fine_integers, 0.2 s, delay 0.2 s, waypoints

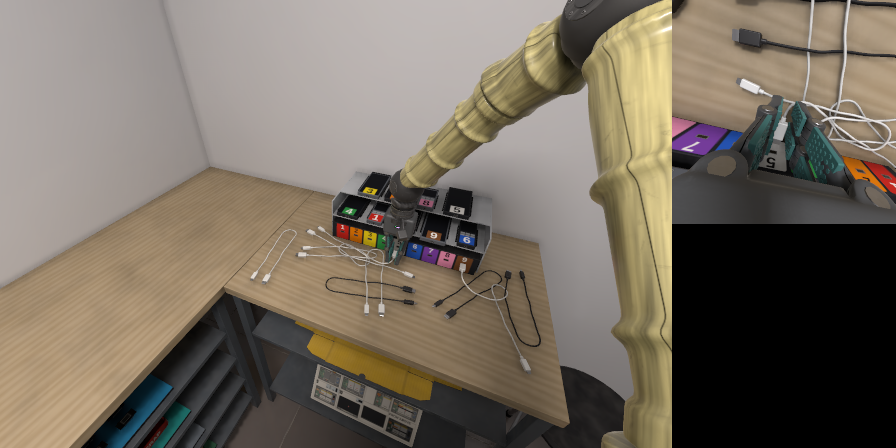R 769 -161 48, -5 2 -100, 40 92 0, 15. Base. Head 1 38. Camera 137 1 648, 79 1 -61, 2 -100 0
76907,-16147,4763,-6249,-30280,-212,1498,0,0,0,179,6570

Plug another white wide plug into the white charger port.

77434,-16373,4626,-6231,-30309,-158,0,40,0,-4,179,6570
